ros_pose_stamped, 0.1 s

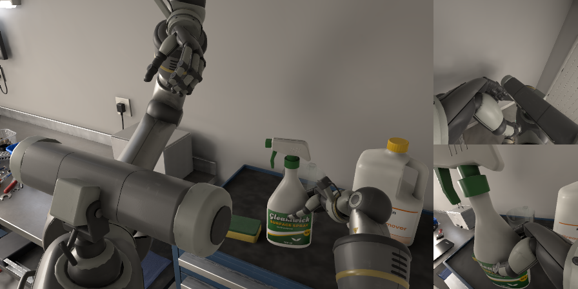R 560 202 161, -65 43 -63, 57 82 -2, 50, tips 12 12 105, 17 74 106, 3 75 105, -11 76 102, -23 73 92. L 282 167 500, -66 -36 -66, -48 88 0, 55, tips 12 -6 104, 18 -73 105, 3 -73 105, -11 -73 102, -22 -72 92. Camera 238 -396 643, 21 88 -43, 97 -24 -3
right_pose: {position: {x: 0.5603, y: 0.2018, z: 0.1613}, orientation: {x: -0.273, y: -0.860, z: -0.118, w: 0.415}}
right_gripper: {position: 0.0501}
right_thumb: {thumb_x: 0.0125, thumb_y: 0.0118, thumb_z: 0.1047}
right_index: {index_x: 0.0169, index_y: 0.0741, index_z: 0.1064}
right_middle: {middle_x: 0.0030, middle_y: 0.0750, middle_z: 0.1050}
right_ring: {ring_x: -0.0112, ring_y: 0.0756, ring_z: 0.1021}
right_little: {little_x: -0.0231, little_y: 0.0729, little_z: 0.0923}
left_pose: {position: {x: 0.2819, y: 0.1668, z: 0.5003}, orientation: {x: 0.227, y: -0.882, z: 0.104, w: 0.399}}
left_gripper: {position: 0.0551}
left_thumb: {thumb_x: 0.0124, thumb_y: -0.0055, thumb_z: 0.1042}
left_index: {index_x: 0.0176, index_y: -0.0734, index_z: 0.1051}
left_middle: {middle_x: 0.0033, middle_y: -0.0729, middle_z: 0.1054}
left_ring: {ring_x: -0.0109, ring_y: -0.0734, ring_z: 0.1022}
left_little: {little_x: -0.0224, little_y: -0.0723, little_z: 0.0924}

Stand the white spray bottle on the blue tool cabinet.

right_pose: {position: {x: 0.5871, y: 0.2122, z: 0.1453}, orientation: {x: -0.329, y: -0.840, z: -0.145, w: 0.406}}
right_gripper: {position: 0.0352}
right_thumb: {thumb_x: 0.0163, thumb_y: 0.0481, thumb_z: 0.0925}
right_index: {index_x: 0.0172, index_y: 0.0591, index_z: 0.1057}
right_middle: {middle_x: 0.0033, middle_y: 0.0558, middle_z: 0.1011}
right_ring: {ring_x: -0.0106, ring_y: 0.0720, ring_z: 0.1022}
right_little: {little_x: -0.0230, little_y: 0.0723, little_z: 0.0924}
left_pose: {position: {x: 0.2823, y: 0.1667, z: 0.5005}, orientation: {x: 0.226, y: -0.882, z: 0.103, w: 0.400}}
left_gripper: {position: 0.0547}
left_thumb: {thumb_x: 0.0123, thumb_y: -0.0059, thumb_z: 0.1039}
left_index: {index_x: 0.0170, index_y: -0.0737, index_z: 0.1049}
left_middle: {middle_x: 0.0032, middle_y: -0.0723, middle_z: 0.1051}
left_ring: {ring_x: -0.0109, ring_y: -0.0736, ring_z: 0.1022}
left_little: {little_x: -0.0233, little_y: -0.0753, little_z: 0.0913}
